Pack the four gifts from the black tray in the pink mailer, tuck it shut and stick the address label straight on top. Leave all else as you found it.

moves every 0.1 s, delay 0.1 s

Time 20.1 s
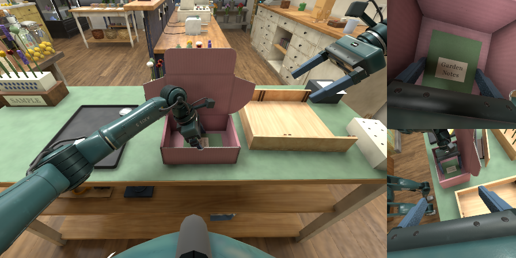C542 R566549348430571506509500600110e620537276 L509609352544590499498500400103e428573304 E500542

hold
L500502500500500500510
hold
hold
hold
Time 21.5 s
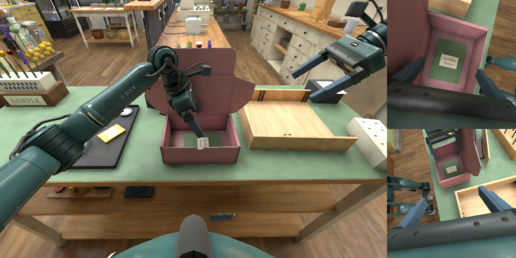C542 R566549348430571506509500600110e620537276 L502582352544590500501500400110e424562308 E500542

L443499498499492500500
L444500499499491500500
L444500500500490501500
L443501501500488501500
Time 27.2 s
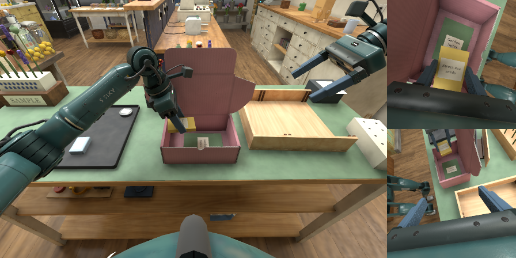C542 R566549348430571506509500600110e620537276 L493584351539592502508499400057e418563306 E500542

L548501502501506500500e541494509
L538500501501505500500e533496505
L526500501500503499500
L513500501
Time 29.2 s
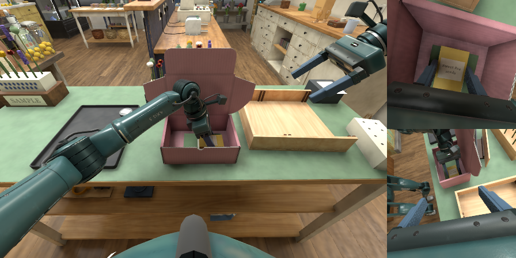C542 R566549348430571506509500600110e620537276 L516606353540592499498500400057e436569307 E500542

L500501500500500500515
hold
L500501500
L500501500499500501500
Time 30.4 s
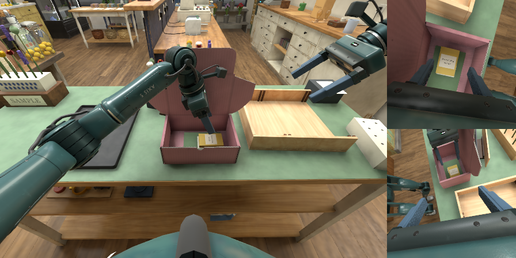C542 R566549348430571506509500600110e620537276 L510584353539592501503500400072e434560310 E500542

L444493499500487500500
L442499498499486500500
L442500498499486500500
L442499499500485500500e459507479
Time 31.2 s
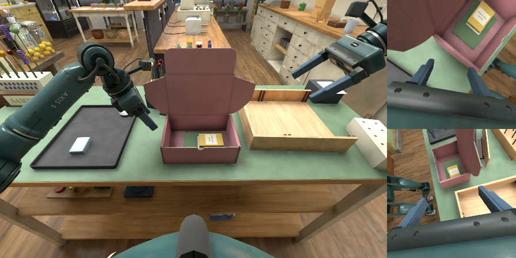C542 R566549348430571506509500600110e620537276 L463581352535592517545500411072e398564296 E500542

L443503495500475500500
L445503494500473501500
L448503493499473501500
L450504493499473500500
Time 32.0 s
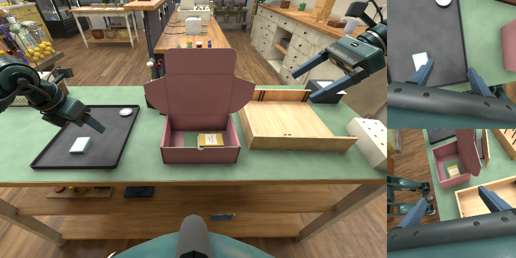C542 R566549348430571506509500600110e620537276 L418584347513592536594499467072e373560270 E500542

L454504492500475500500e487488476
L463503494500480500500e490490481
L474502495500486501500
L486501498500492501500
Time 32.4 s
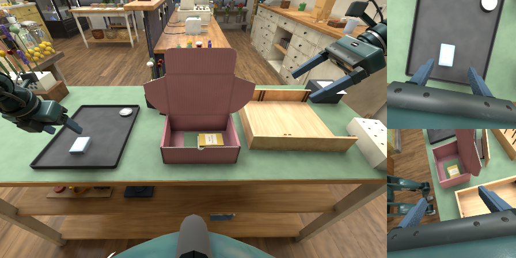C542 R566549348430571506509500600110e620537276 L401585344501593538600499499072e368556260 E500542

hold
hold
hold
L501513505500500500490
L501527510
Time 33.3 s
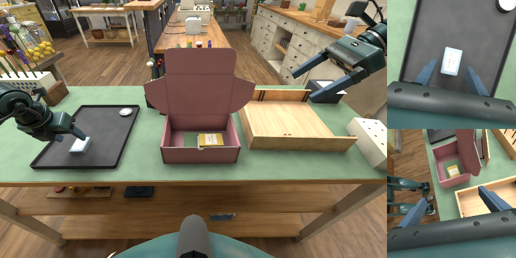C542 R566549348430571506509500600110e620537276 L399599349499593538600500504062e370560261 E500542

L500519506
L500516505
L500509502
L500503501
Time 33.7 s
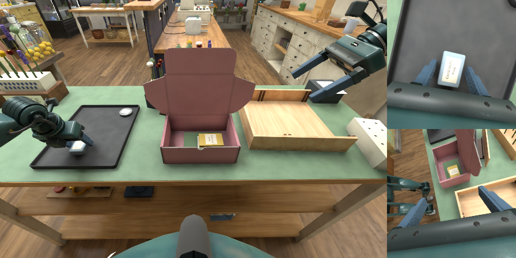C542 R566549348430571506509500600110e620537276 L399608352499593538600500504062e372564262 E500542

hold
hold
L500500500500500500460
L500500500500500500460
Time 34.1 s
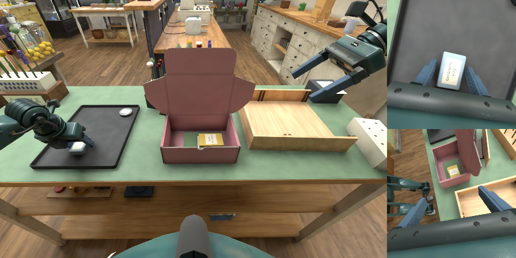C542 R566549348430571506509500600110e620537276 L399609352499593538600500504062e372565262 E500542

L500500500500500500460
L500500500500500500460
L500500500500500500490
L500500500500500500490
L500492500500500500490
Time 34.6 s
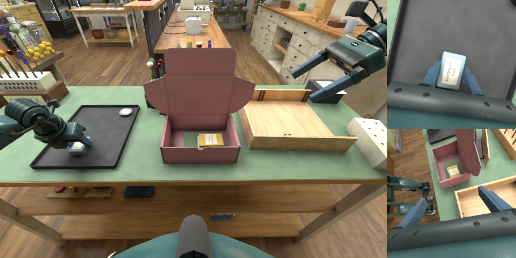C542 R566549348430571506509500600110e620537276 L399609352499593538600500504045e372565262 E500542

L500480500
L506467500500504500500
L518460500499510500500
L530464500500517500500
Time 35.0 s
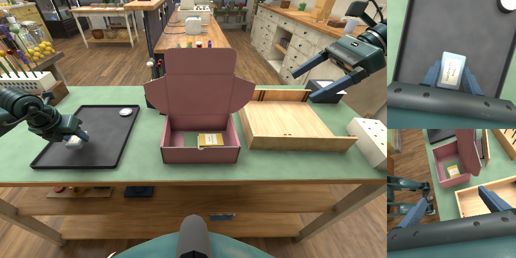C542 R566549348430571506509500600110e620537276 L401600352500593538600500500045e372563263 E500542

L539477500500522500500
L543488500500525500500
L544492501500526500500
L545493500500526500500
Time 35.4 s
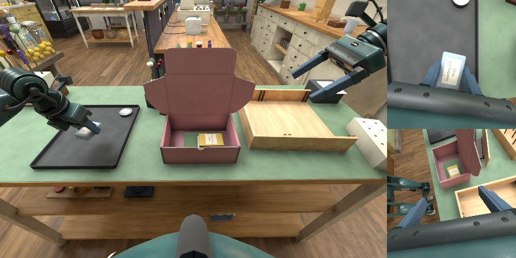C542 R566549348430571506509500600110e620537276 L417590352512593536595500469045e374562270 E500542

L545493500500526499500
L545493499499526499500
L545492500500525500500
L549493500500525500500
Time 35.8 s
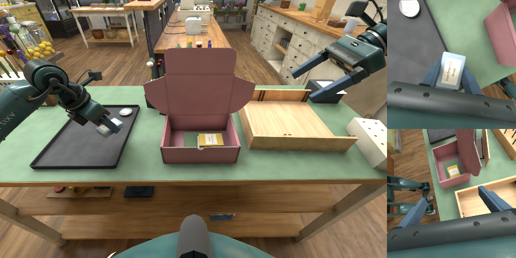C542 R566549348430571506509500600110e620537276 L436587352524593528577500436045e380564278 E500542

L552494500500525499500
L554495500500524500500
L555496500500522500500
L556497500500520500500
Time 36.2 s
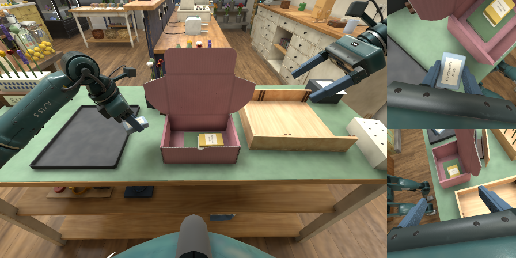C542 R566549348430571506509500600110e620537276 L458585352533593518549500413045e391565290 E500542

L555498501500518499500
L555499502500515499500
L554500502501513500500
L554501502501513500500e543498519
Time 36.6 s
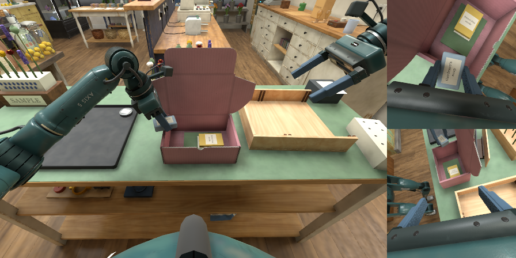C542 R566549348430571506509500600110e620537276 L481584352537593509526499404045e406564301 E500542

L555500502500513500500
L554500502500512500500
L552500503501512499500
L545501502501510499500
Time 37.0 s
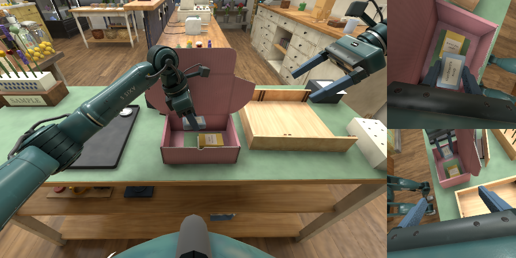C542 R566549348430571506509500600110e620537276 L503585352537593503508500400045e425562308 E500542

L534500501500507500500
L520500501500504500500
L508500501
hold
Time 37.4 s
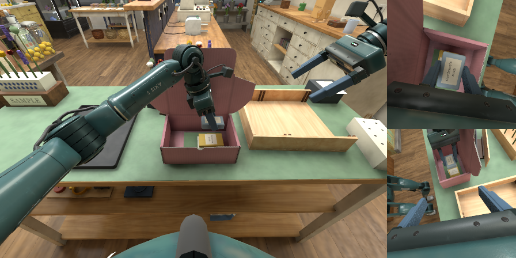C542 R566549348430571506509500600110e620537276 L516585353538593499498500400045e438558311 E500542

L499499500
hold
L499507500
L499520500500501500500
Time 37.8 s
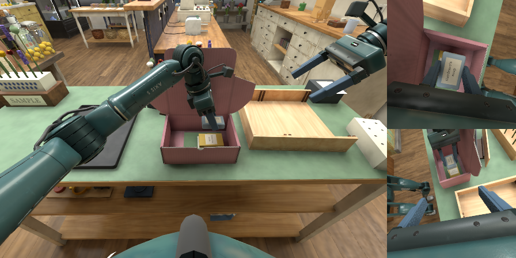C542 R566549348430571506509500600110e620537276 L516585353538593499499500400045e438558311 E500542

L500531500
L500537500500500500500
L500533500
L499525500
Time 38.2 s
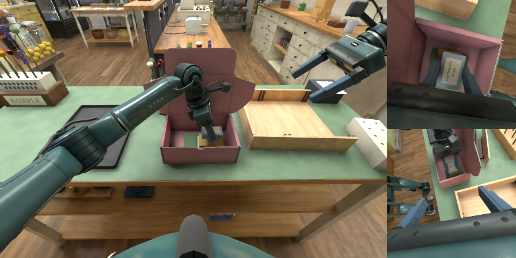C542 R566549348430571506509500600110e620537276 L516598353538593499498500400045e437564309 E500542

L500514500
hold
L500501500
hold
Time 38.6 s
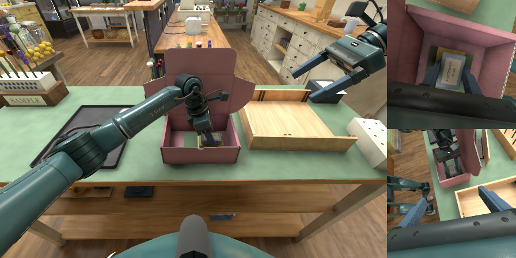C542 R566549348430571506509500600110e620537276 L516603353538593499498500400045e437567308 E500542

hold
L500500500500500500513
hold
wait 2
L500492500e502500500
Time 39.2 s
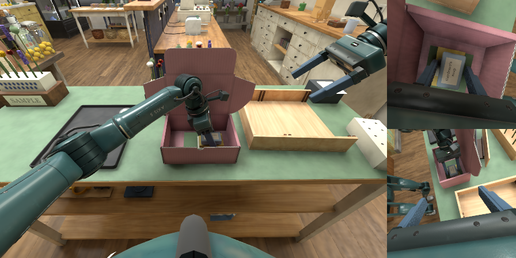C542 R566549348430571506509500600110e620537276 L516603353538592499498500400058e437567308 E500542

L500479500
L500465500
L498454499
L486455499500498500500
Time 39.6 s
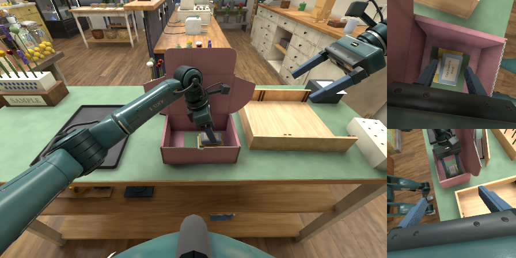C542 R566549348430571506509500600110e620537276 L516595353538593499498500400058e437564309 E500542

L468468499500494500500
L453483499500491499500
L447493499500490499500
L445498499500490500500e457510486
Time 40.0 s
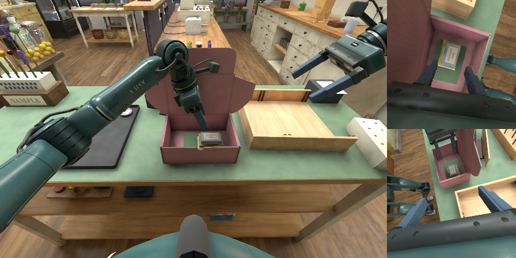C542 R566549348430571506509500600110e620537276 L504581353538592503506500400058e428559310 E500542

L445499499500490500500e459510483
L445500499500490500500
L444500500500489500500
L445500505500487499500
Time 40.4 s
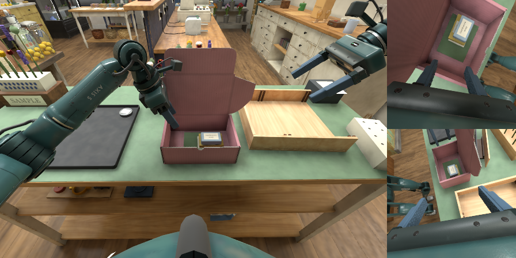C542 R566549348430571506509500600110e620537276 L481581353538592509521501402058e410563303 E500542

L446501511500484499500
L448502518500482499500
L450503525500479499500
L453504532501477499500
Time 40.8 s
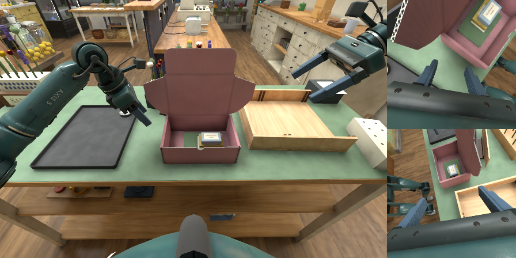C542 R566549348430571506509500600110e620537276 L459581357536592517542501409058e396563295 E500542

L457505537501475499500
L460506539501474499500
L461506540501474499500
L462506540501474500500
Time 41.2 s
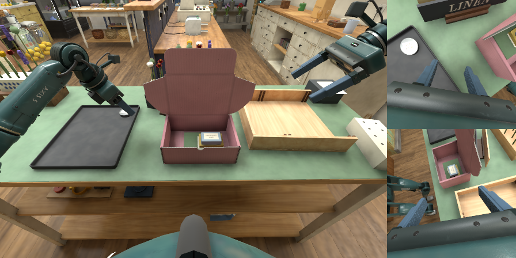C542 R566549348430571506509500600110e620537276 L440583372530591530571500429058e393561293 E500542

L464505539501475500500
L469504534501478499500
L476504526501484499500
L485502516501490500500
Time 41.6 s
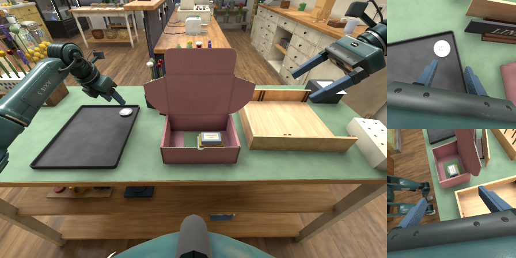C542 R566549348430571506509500600110e620537276 L425586388519590539591499458058e396558297 E500542

hold
hold
hold
L500501500
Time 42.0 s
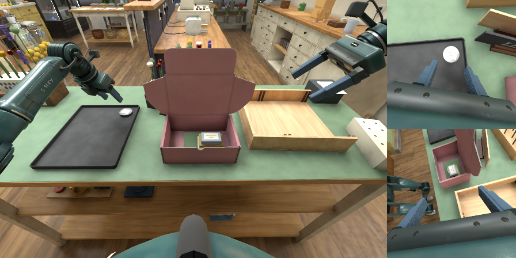C542 R566549348430571506509500600110e620537276 L421586392515590541594499466058e398557299 E500542

hold
L500502501500500500509
L502512506
L504525512501500500500
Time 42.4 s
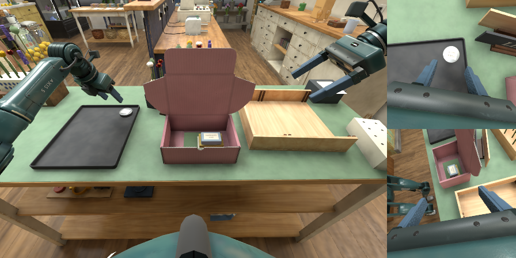C542 R566549348430571506509500600110e620537276 L421587392515590541594500466064e398557299 E500542

L506536517
L506539519
L505534515501500500500
L503525510
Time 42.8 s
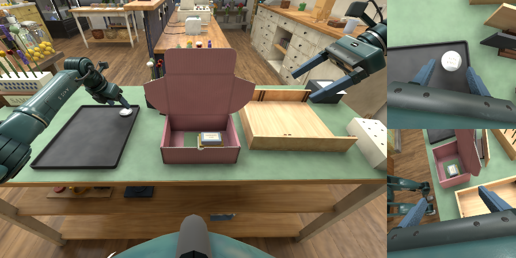C542 R566549348430571506509500600110e620537276 L423600398516590541594499466067e404560302 E500542

L502519506
L501515505
L501510503
hold
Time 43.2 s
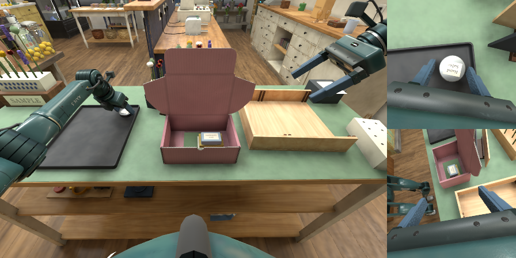C542 R566549348430571506509500600110e620537276 L424609401516589542594500466067e409561303 E500542

hold
hold
L500501500500500500460
L500501500500500500460
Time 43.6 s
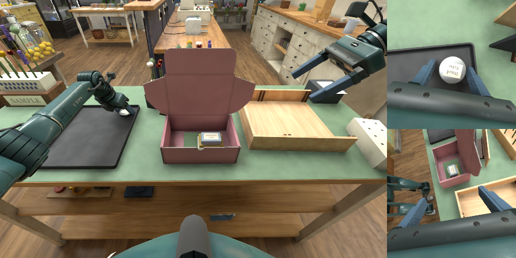C542 R566549348430571506509500600110e620537276 L424609402515589542594500466066e409561304 E500542

L501501499500500499460
L501501499500500499490
L500501500500500499490
L500501500499500500490
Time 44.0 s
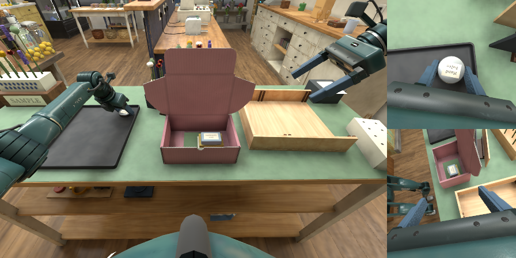C542 R566549348430571506509500600110e620537276 L424609401516589543594500466054e409562303 E500542

L500493500
L500480500
L504466494501503500500e491496498
L511459484500508500500
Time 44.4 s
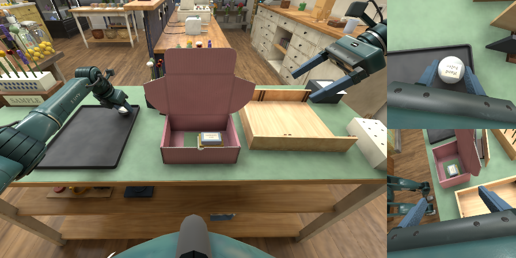C542 R566549348430571506509500600110e620537276 L425604401516589542594500465054e409560304 E500542

L519463471499514501500
L525475460499520501500
L530487453498524502500
L532491451498525502500
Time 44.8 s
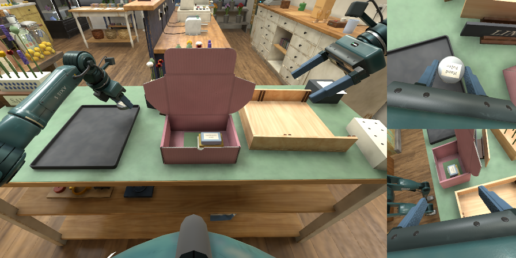C542 R566549348430571506509500600110e620537276 L433591388523590538584501446054e401561299 E500542

L533491451498526501500
L533491450498526501500
L535492453498526501500
L540493457498525502500
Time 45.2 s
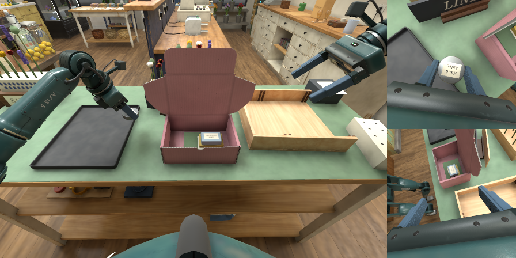C542 R566549348430571506509500600110e620537276 L446587367532591526559502420054e394564293 E500542

L547494465498525502500
L552495473498524501500
L555497483498521501500
L556499491498519501500e538501523
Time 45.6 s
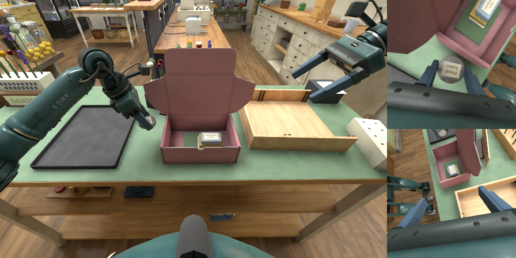C542 R566549348430571506509500600110e620537276 L465585354536592512528501404054e397564295 E500542

L556500498499517501500
L555501501499515501500
L548501503500512501500
L536501502500509500500
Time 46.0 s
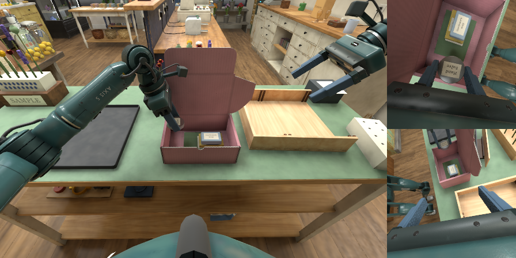C542 R566549348430571506509500600110e620537276 L488585353536593501505499400054e414563305 E500542

L521500502500506500500
L509499501
L502500500
hold
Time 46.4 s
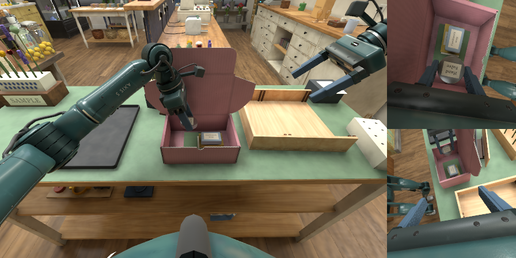C542 R566549348430571506509500600110e620537276 L496585353536593499498499400054e423561308 E500542

hold
L500510500500501500500
L500521499500502500500
L499531499
L499533500
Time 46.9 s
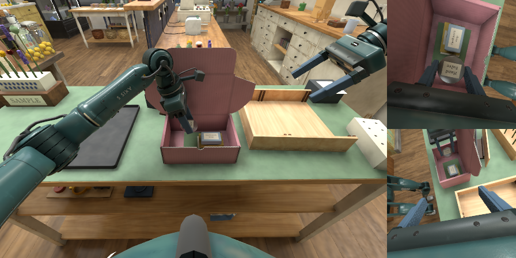C542 R566549348430571506509500600110e620537276 L496589353536593498497499400054e423563308 E500542

L500532500
L500527500
L500521501
L500514500
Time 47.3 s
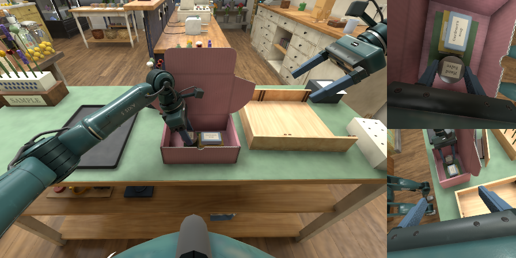C542 R566549348430571506509500600110e620537276 L496602353536593498496499400054e422568305 E500542

L500507500
hold
hold
R500500500500500500460 L500500500500500500514
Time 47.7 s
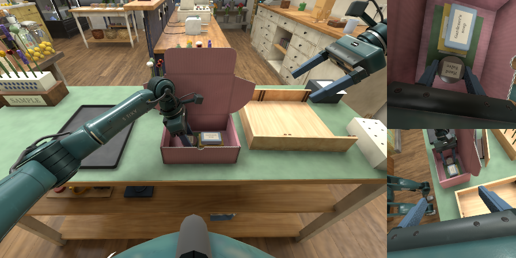C542 R566549348430571506509500600110e620537276 L496606353536593498496500400054e422570304 E500542

R500500500500500500460
R500500500500500500460
R500500500500500500460
R500500500500500500460
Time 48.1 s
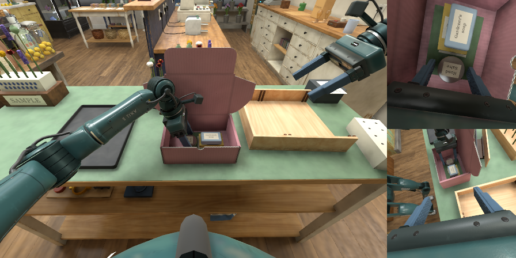C542 R566549348430571506509500600087e620537276 L496606353536593498496500400068e422570304 E500542

R500500500500500500466
hold
hold
hold
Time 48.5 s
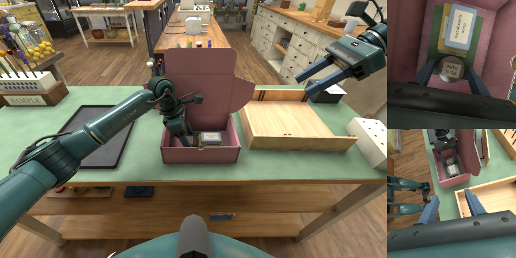C542 R566549348430571506509500600051e620537276 L496606353536593498496500400068e422570304 E500542

hold
L500498500
L500487500
L500473500e502491504
L500458500e503485507
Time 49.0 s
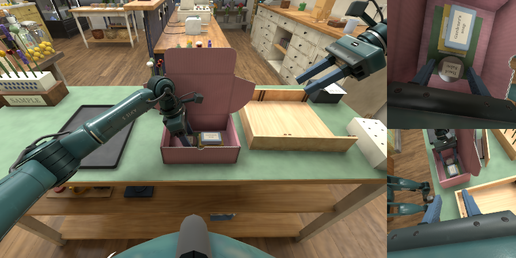C542 R566549348430571506509500600044e620537276 L496604353536593498496500400068e422569305 E500542

R499500501500500499500 L499450499
R495501505500499496500 L492447499500500502500
R490502511500499491500 L483449499500500504500e492466509
R484504517500499486500 L473453499500500505500e482459506
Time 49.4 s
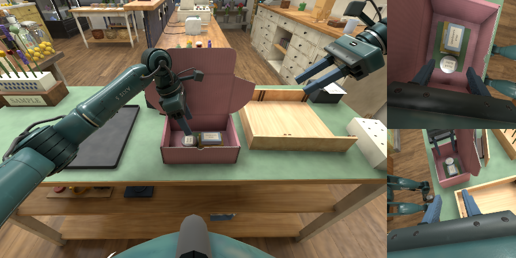C542 R565549349431572506509500600044e619537278 L495585353535594499496500400068e422561308 E500542

R480505520499499483500 L466457498500500507500e475452502
R479505521499499482500 L462459500500500508500e476450499
R480504522499499481500 L462460505500500508500
R480504523499499481500 L465464517500500507500
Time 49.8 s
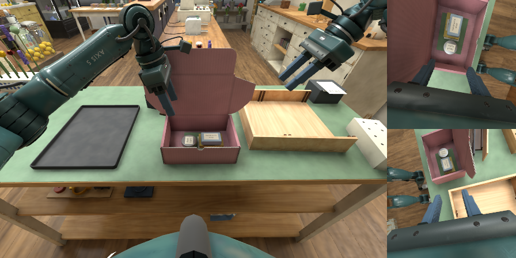C542 R557551356449586504507500600044e610532289 L482566353526597499496500400068e414542309 E500542

R480504522499498482500 L469469529500500506500e502450498
R481504522500499482500 L474477538500500506500e514452500
R482503520500499483500 L479482541501500505500
R485502516500499486500 L488496532500500504500
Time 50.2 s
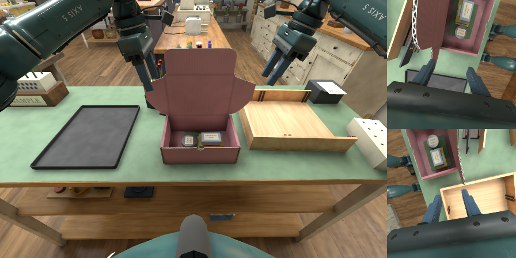C542 R549553366473596501505500600044e595525301 L468553364516599499497500400068e415524309 E500542

R490502512500499491500 L493505520
R496500506500500495500 L497508509
L499504503
R500500500
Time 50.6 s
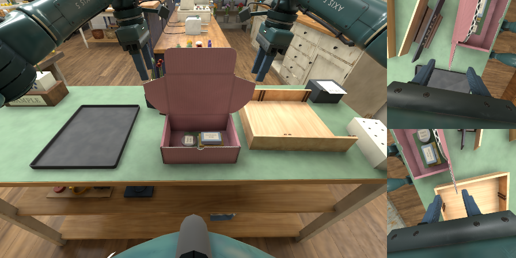C542 R545553371488599500503500600044e583521306 L464553373513599499497499400068e423521311 E500542

hold
hold
hold
R497508503500498500478 L498508498500499500460
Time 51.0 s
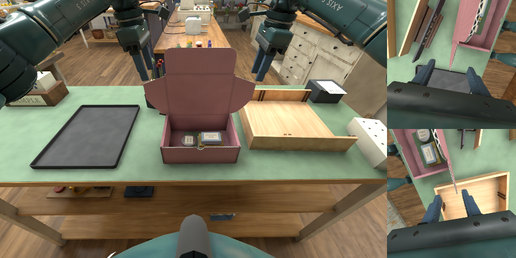C542 R545553371488599501504500600044e583521306 L464553373512599499497500400068e423521311 E500542

R494516506 L496517496500498500460
R493521505500498500500 L497522497500498500460
R495521503 L500522499500499500465
R498519501 L502519500
